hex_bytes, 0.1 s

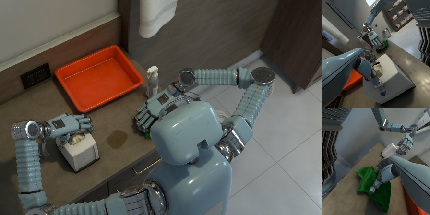R 98 1488 901, 0 100 0, -80 0 -60, 64, tips 16 49 128, 25 129 127, 7 130 127, -11 130 122, -27 133 107. L -199 1397 768, -1 100 -1, -79 -2 -61, 108, tips 16 -26 126, 25 -152 127, 6 -151 127, -11 -151 123, -27 -150 108. Camera 2315, 7 83 55, 100 -9 0

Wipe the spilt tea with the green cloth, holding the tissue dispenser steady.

8008008008008008007DB8008138008007EA8008007EC8008007EC8008007EC8008008008008008008001217FF82E8078007E28038007DA8038007EB801800800800
